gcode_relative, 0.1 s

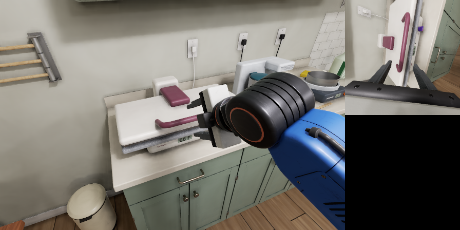R 524 -283 247, 57 -58 -59, -41 42 -81, 76. Camera 401 116 540, 37 -75 -55, -91 -42 -5

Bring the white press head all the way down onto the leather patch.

G91 G1 X0.4 Y-0.6 Z-0.5
